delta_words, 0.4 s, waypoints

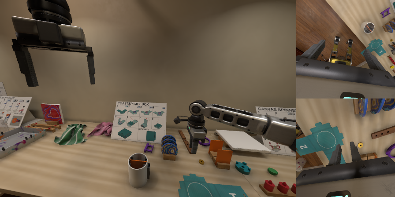R 217 350 408, 0 100 0, 14 0 99, 26. L -211 16 255, 0 100 0, 90 0 43, 110. Base. Camera 490, 0 24 97, 100 0 0

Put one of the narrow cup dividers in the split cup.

R right 161 down 1 away 22 tipaway 0 B500500500
